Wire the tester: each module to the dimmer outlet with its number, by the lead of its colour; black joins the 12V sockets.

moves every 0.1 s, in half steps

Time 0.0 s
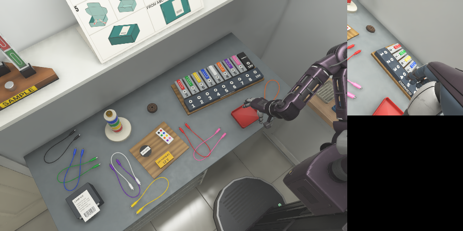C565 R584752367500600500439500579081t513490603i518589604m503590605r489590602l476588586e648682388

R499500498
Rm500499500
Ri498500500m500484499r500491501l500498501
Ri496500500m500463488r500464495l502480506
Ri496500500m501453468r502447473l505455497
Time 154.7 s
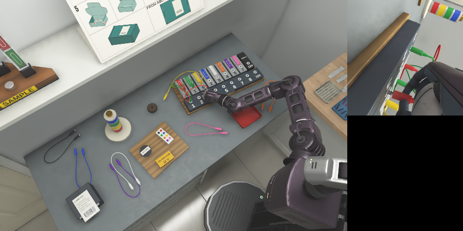C565 R542798424481538591402498480000t513529590i516546591m505537553r492536547l482535543e627740392

hold
hold
hold
R503506501
R506508503
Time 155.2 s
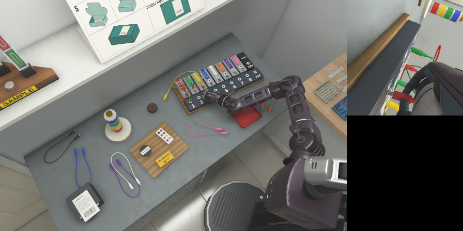C565 R542798424481538591402498480000t512529590i516546591m505537553r492536547l482535543e627740391

R508514502
R509516504500500500500
R509522504
R509520504
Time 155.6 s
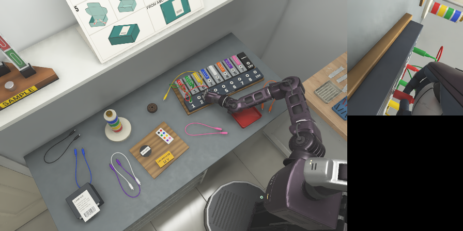C565 R543800425481537591402497480000t513530589i515547592m505537553r492536547l482535543e627741391

R510520501
R510520501t506523485
R508522502
R507518500t505522485i506475480
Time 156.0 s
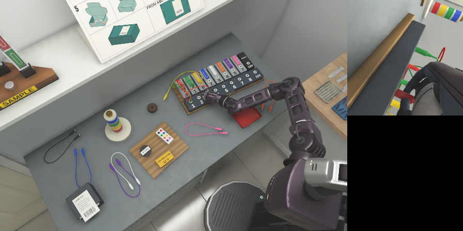C565 R543801425480537591402497480000t513532589i515549592m505537553r492536547l482535543e627742391

R504512500
R503506501t505517490i505479486
R502500499t502506497i501491496
R502496499t500499500i500501500
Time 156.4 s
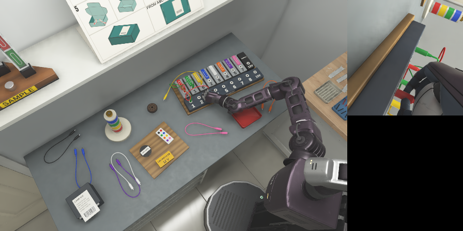C565 R543800425481538591402497480000t512531589i515549592m505537553r492536547l482535543e627741391

R502494499t500497500i500502500
R500492500t500495500i500504499
R499486498t501491502i499506499m500499504r500500503l500499503
R496478498t501494501i499506499m500499506r500499503l500499502
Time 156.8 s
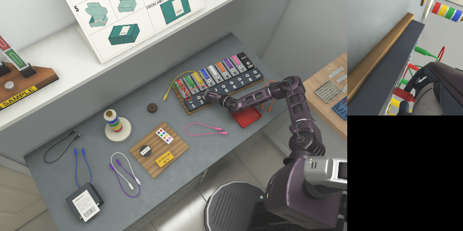C565 R544799425481538591402498480008t512526589i515554592m505537554r492536548l482535543e628741391

R497470495t502497501i500503500m500499506r500498506l501498505
R498466497i500500499m500500505r500499504l500499502
R499474498i500499500m500500504
Ri500499500r500500502l500500501
